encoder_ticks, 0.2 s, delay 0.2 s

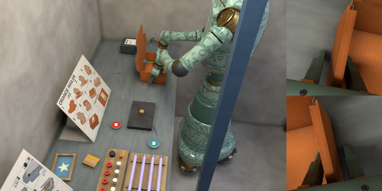R joints 6 2 -19 92 24 -91 48, 424 -149 824, 32 0 -95, -2 -100 -1, 34. L joints 46 21 -87 85 50 -79 97, 428 80 824, 33 -1 -94, -3 -100 0, 34. Torso joints 457. Base. Camera 251 1500 1968, 12 -74 -67, -99 -16 1
2118,2068,1832,3090,2317,1010,2590,34,2575,2291,1054,3020,2622,1143,3152,34,457,0,0,2048

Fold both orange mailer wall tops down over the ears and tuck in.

2142,2039,1863,3084,2358,914,2594,34,2592,2290,1070,3016,2700,1110,3125,34,458,0,0,2048
